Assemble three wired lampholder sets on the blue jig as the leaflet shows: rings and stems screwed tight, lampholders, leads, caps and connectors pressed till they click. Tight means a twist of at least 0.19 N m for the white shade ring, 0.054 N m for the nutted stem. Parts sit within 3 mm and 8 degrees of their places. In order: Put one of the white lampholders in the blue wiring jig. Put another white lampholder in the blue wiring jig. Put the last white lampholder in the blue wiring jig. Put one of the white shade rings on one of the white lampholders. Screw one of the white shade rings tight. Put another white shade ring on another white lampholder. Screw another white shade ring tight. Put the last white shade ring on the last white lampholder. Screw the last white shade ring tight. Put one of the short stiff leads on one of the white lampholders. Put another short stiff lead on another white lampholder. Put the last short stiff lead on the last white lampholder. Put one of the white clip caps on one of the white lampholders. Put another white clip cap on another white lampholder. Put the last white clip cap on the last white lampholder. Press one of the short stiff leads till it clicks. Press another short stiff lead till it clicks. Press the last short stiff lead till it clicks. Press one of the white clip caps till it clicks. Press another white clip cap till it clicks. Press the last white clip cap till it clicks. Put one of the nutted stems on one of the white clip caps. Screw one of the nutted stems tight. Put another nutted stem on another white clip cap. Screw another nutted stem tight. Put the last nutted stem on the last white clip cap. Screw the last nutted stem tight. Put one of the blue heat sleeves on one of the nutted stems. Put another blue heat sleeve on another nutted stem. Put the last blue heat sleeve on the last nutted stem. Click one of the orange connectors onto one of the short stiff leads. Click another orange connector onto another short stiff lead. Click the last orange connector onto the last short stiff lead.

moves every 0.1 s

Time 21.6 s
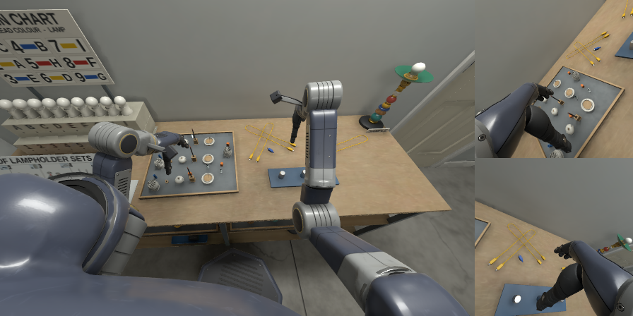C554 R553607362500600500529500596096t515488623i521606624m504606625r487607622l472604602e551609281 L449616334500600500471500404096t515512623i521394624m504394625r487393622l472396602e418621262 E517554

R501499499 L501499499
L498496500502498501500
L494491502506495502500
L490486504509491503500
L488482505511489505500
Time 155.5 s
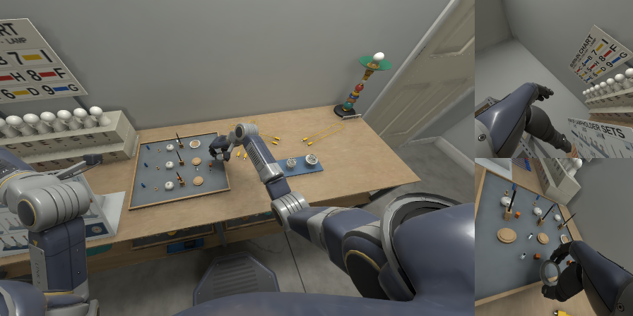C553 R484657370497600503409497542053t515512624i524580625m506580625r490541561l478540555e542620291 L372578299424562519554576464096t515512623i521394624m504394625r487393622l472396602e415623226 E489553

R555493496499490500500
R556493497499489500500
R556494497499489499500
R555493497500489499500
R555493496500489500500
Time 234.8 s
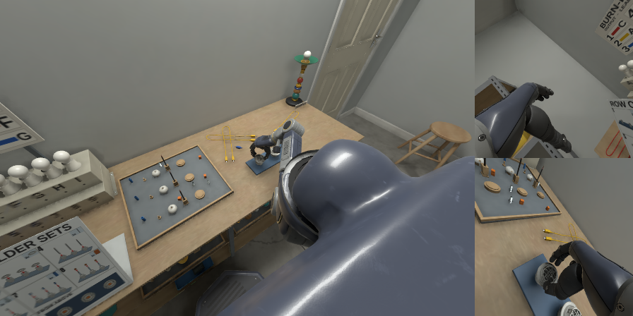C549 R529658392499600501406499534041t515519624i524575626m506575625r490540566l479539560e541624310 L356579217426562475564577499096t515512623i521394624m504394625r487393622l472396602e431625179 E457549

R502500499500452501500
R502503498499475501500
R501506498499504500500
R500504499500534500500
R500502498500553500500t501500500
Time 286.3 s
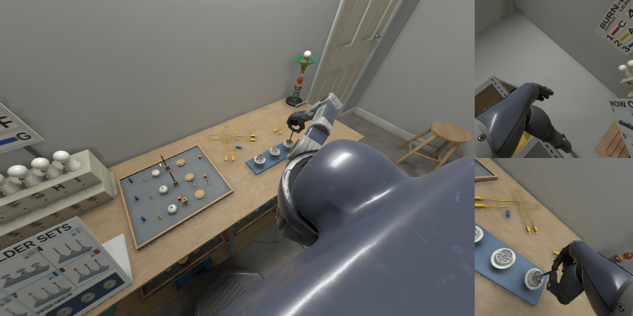C549 R573642422500600500440500580000t517535606i519552608m506545563r490543556l478542551e554594337 L356579217426562475564577499096t515512623i521394624m504394625r487393622l472396602e431625179 E457549

Rt501496500i500504500
R500499499t501495500i500504500
Rt500490500i499513500m500499505r500498504l501498503
Rt499495500i498511500m500499506r500499504l500499503
Rm500500506r500498507l501498506
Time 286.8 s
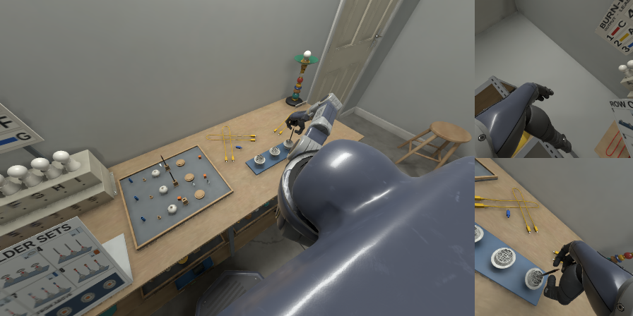C549 R573642422500600500440500580013t518526606i518564608m506544567r490542559l478540553e554594337 L356579217426562475564577499096t515512623i521394624m504394625r487393622l472396602e431625179 E457549

Rm500500506
Rt500501500m500499505r500500503l500500503
Rm500499504r500500502l500500502
R500498499r500500502l500500502
hold
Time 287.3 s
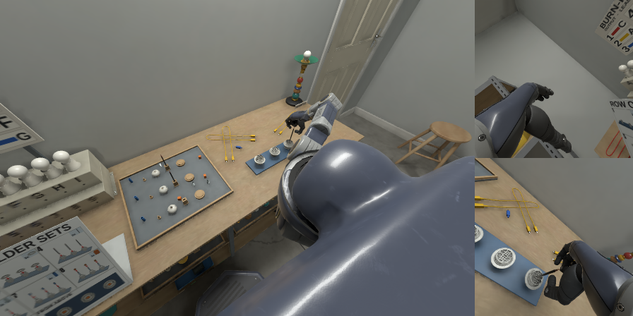C549 R573642422500600500440500580012t517527606i517567608m506543574r490541564l478539558e554594337 L356579217426562475564577499096t515512623i521394624m504394625r487393622l472396602e431625179 E457549

R499497498
R492492495r500499501
R481487492
R467491487500501500500
R456498482
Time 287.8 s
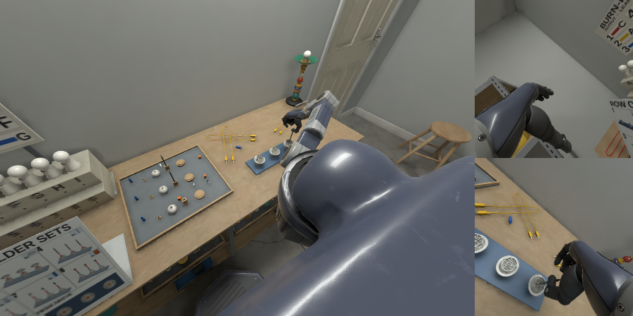C549 R565639419500600501440500580012t517527606i517567608m506543574r490540566l478539559e548601334 L356579217426562475564577499096t515512623i521394624m504394625r487393622l472396602e431625179 E457549

R450501480500501500500
R450501480
R451501480499501501500
R451501481499502501500
R451501481
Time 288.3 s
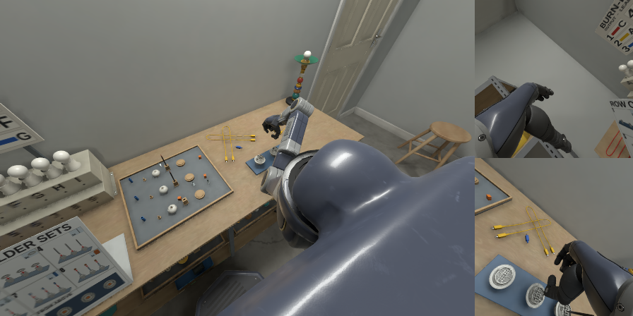C549 R538639409500600501442500582012t517527606i517567608m506543574r490540566l478539559e532616322 L356579217426562475564577499096t515512623i521394624m504394625r487393622l472396602e431625179 E457549

R451502480500501500500
R451502480500501500500
R451501480500501501500
R451501480500502501500
R452501479
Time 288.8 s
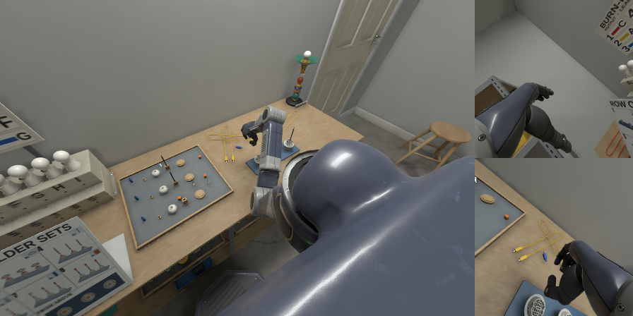C549 R511640398500600501445499583012t517527606i517567608m506543574r490540566l478539559e524624309 L356579217426562475564576499096t515512623i521394624m504394625r487393622l472396602e431625179 E457549

R452501479499501500500
R452502479
R452502479500501500500
R452501478500502500500
R453501478
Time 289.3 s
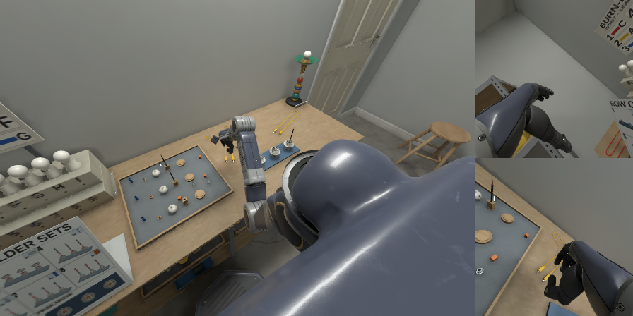C549 R485642386500600500447500585012t517527606i517567608m506543574r490540566l478539559e519627300 L356579217426562475564576499096t515512623i521394624m504394625r487393622l472396602e432625179 E457549

R453501478500501501500
R453502477500501501500
R453501477500501500500
R453501477500501500500
R453501477500501500500
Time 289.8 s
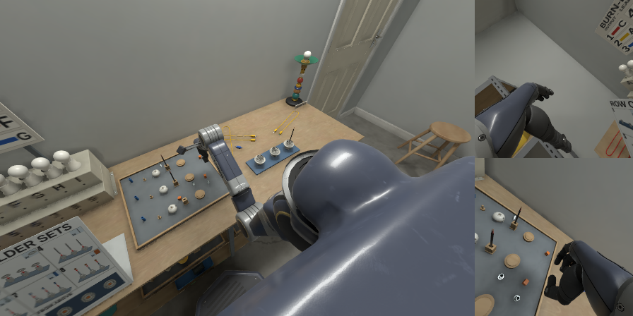C549 R459642374500600500449500586012t517527606i517567608m506543574r490540566l478539559e514628297 L356579217426562475564576499096t515512623i521394624m504394625r487393622l472396602e432625179 E457549

R453501477500502500500
R453501478
R455501478
R458501480500501501500
R466501483
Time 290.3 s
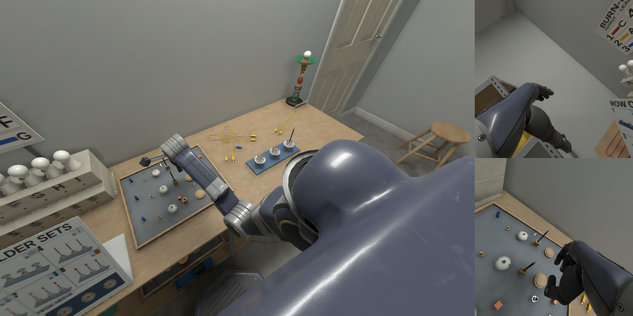C549 R434643362500600500451500587012t517527606i517567608m506543574r490540566l478539559e505624297 L357579217426562475564576499096t515512623i521394624m504394625r487393622l472396602e432625179 E457549

R477500488
R489499494
R497499498500500500500
hold
hold
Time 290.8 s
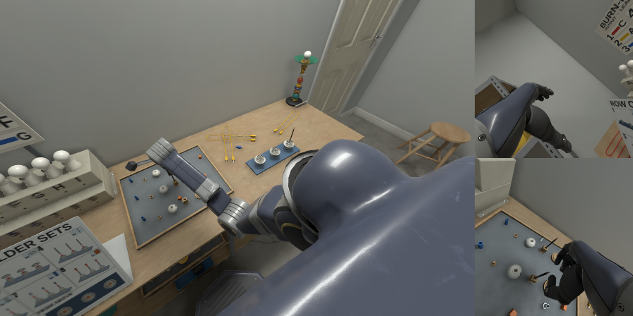C549 R427644358500600500451500587012t517527606i517567608m506543574r490540566l478539559e502623298 L357579216426562475564576499096t515512623i521394624m504394625r487393622l472396602e432625179 E457549

hold
hold
R502500500
R503500501
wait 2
R501500499
hold
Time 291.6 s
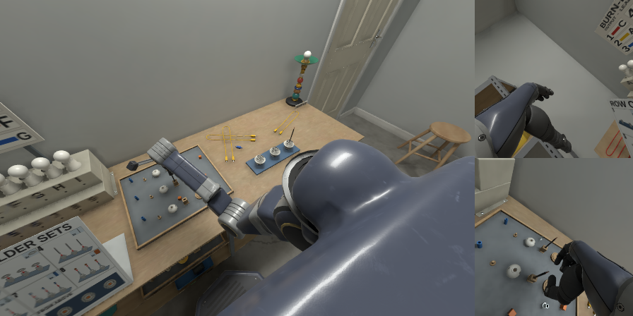C549 R427644359500600500451500587012t517527606i517567608m506543574r490540566l478539559e502623298 L357579216426562475564576499096t515512623i521394624m504394625r487393622l472396602e432625179 E457549

R500505499
R500514500
R500520500
R501520500
R501515499
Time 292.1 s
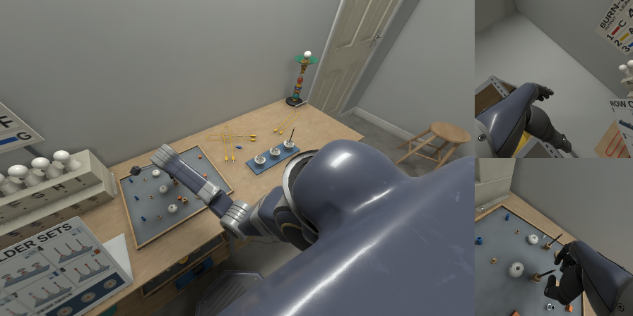C549 R427651359500600500451500587012t517527606i517567608m506543574r490540566l478539559e504624296 L357579216426562475564576499096t515512623i521394624m504394625r487393622l472396602e432625179 E457549

hold
R501501499
hold
hold
Rt500505500i500495500
hold
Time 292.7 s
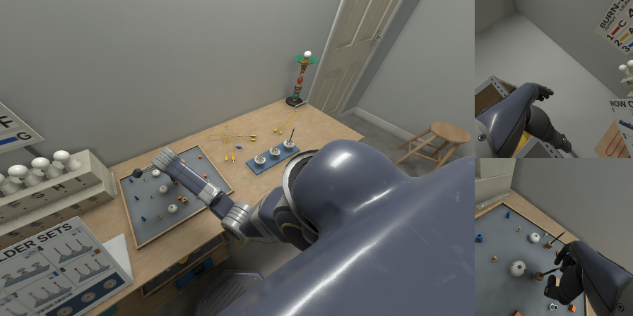C549 R427653358500600500451500587011t517528606i517566608m506543574r490540566l478539559e504625296 L357579216426562475564576499096t515512623i521394624m504394625r487393622l472396602e432625179 E457549

R501499500
Ri500495500
Rt500501500i501495500
Rt500501500i501495500
Rt500503500i501495500
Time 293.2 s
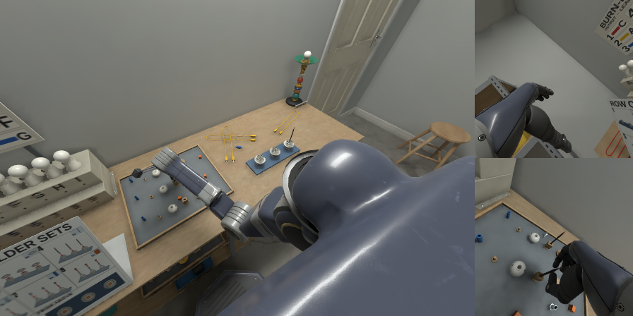C549 R427653358500600500451500587003t517533606i519558608m506543574r490540566l478539559e504625296 L357579217426562475564576499096t515512623i521394624m504394625r487393622l472396602e432625179 E457549

Rt500503500i500495500
Rt500504500i500495500
Rt500503500i500496500
Rt500499499i500499499
Rt501506496i502492495m500500499r500501498l501500499
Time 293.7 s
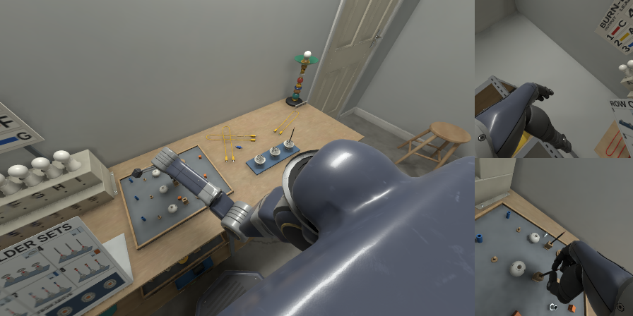C549 R427653358500600500451500587000t517536607i519553609m506543574r490540566l478539559e504625296 L357579217426562475564576499096t515512623i521394624m504394625r487393622l472396602e432625179 E457549

Rt502515490i503486489m500500497r500500497l501500497
Rt503520487i504482486r500500497
R501491500t503519488m500500497r500500497
R501476500t502516491i503484489m500500497r500500497l500500498
R510468504t502512494i503488493m500500497r500500497l500500498
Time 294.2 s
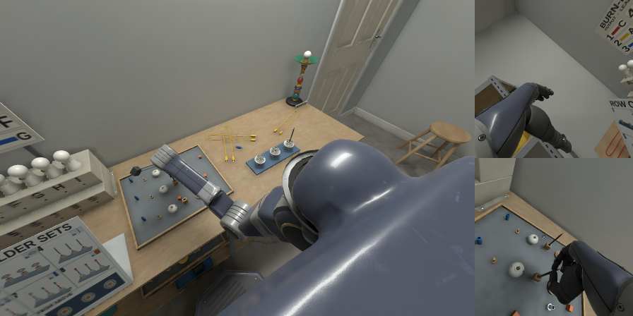C549 R427649358500600500451500587000t517537606i519552608m506543570r490540562l479539556e503624297 L357579216426562475564576499096t515512623i521394624m504394625r487393622l472396602e432625179 E457549

R525472512t501509495i502491494m500500497r500500497l500501498
R539481520m500500497r500500497l501501498
R546491524m500500497l500501498
R549497526m500500497r500501498l500501498
R550498526t501509496l500501498
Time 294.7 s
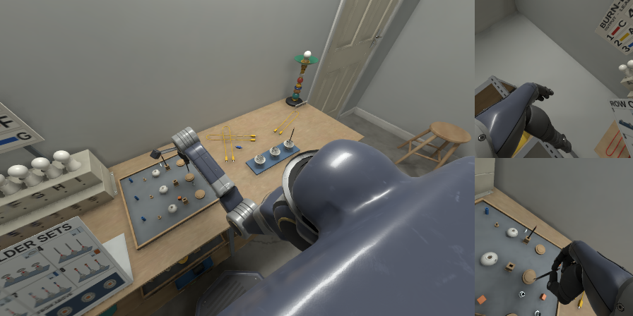C549 R446640369500600500451500587000t517537606i519552608m507544565r491540558l479541553e509626298 L357579216426562475564576499096t515512623i521394624m504394625r487393622l472396602e432625179 E457549

R550498526m500501498r499501499
R549498525t501510495i502490493r499501499l500501499
R550497524t502509496i502491494m500501499
R551497523t502511494i502489492r500501499
R551498522500499500500t502509496i502491494r500502499
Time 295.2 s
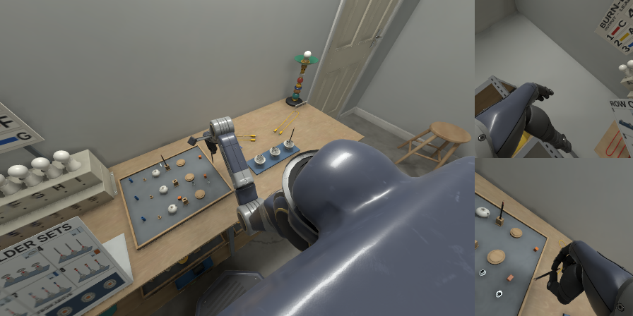C549 R473639383500600500451500587000t517537606i519552608m507545563r490542556l478542551e516627301 L356579217426562475564576499096t515512623i521394624m504394625r487393622l472396602e432625179 E457549

R551498521t502510495i502490493
R552498519t501509495
R552497518t502511494i503489492
R553497517t502513493i503487491
R553498516t501509496i502491494
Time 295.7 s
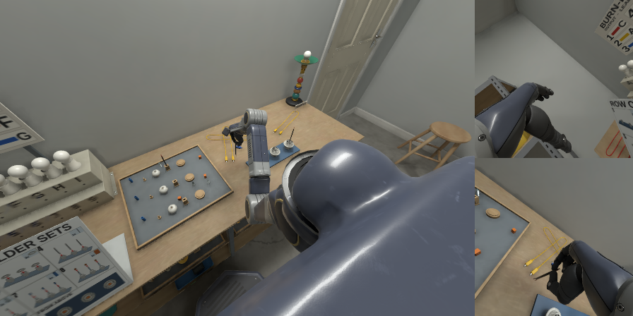C549 R501638394500600500450500587000t518537606i519552608m507545563r490543556l478542551e521625307 L356579217426562475564576499096t515512623i521394624m504394625r487393622l472396602e432625179 E457549

R553498514t502511494i503489492
R554498513t502513493i503487491
R554497512t502515492i503485489
R554497511501499500500t503517490i504483487
R553498511t503519488i504482485
